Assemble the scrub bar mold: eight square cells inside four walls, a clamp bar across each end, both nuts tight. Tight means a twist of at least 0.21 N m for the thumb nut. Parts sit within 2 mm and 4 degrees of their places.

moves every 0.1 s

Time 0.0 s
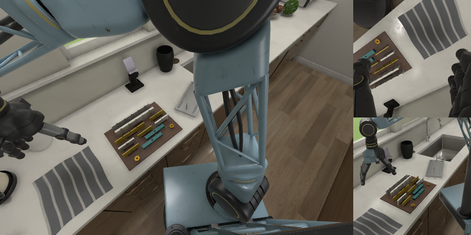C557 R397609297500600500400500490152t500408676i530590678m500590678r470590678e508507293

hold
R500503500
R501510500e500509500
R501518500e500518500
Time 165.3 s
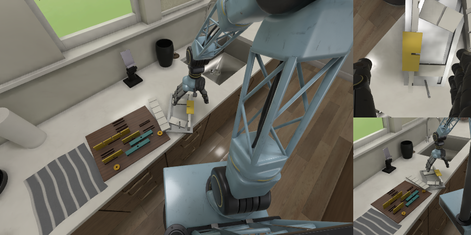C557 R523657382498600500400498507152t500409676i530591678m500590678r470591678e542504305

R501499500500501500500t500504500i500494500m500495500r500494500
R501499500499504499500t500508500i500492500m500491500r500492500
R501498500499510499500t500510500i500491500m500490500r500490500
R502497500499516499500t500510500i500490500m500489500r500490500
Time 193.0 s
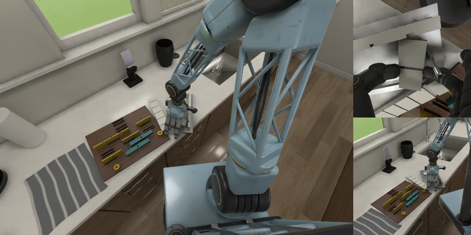C557 R503677360500600500462500407038t500467658i530597676m500528660r470598676e541508316

R500499500
R499498501
R499497503
R498494505
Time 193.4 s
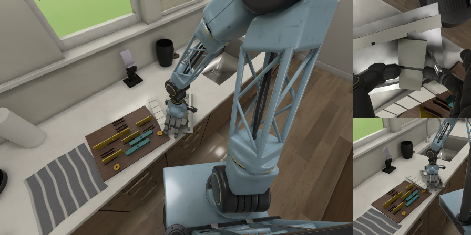C557 R503676360500600500462500407038t500467658i530597676m500528660r470598676e541508315

R497493506
R497494505
R498496503
hold
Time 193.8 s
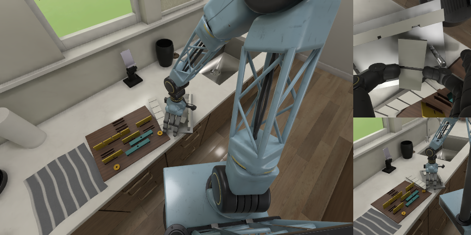C557 R502674362500600500462500407038t500467658i530597676m500528660r470598676e542508314

R500499501
hold
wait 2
R500498500
R500496501
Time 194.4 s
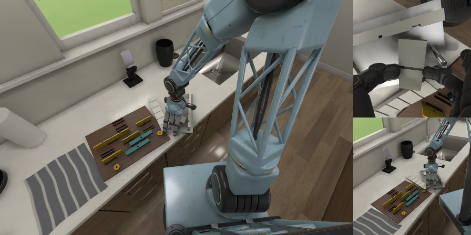C557 R502674362500600500462500407038t500467658i530597676m500528660r470598676e542507314

R501491503
R501487505
R502484506500503500500
R502485507499507500500
